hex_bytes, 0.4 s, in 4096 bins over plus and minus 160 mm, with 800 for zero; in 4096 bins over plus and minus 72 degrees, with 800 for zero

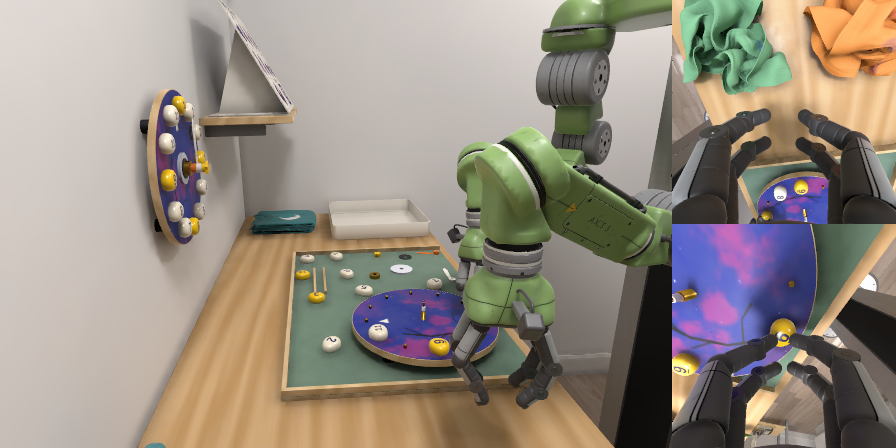R 273 393 762, 8 99 -14, 87 0 49, 11, tips 18 -14 145, 18 14 145, -18 11 145, -18 -11 145. L 185 341 457, 0 100 0, -99 0 12, 29, tips 19 23 147, 18 -23 146, -18 -23 146, -18 22 146. Base. Camera 463, -1 29 96, 100 2 0

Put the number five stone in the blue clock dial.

99172F70082A8249088067FF71B7FF8008E78048008EA8068007168067FF7FF7FF800800800C4A800800800800800800800800800800800800800800800
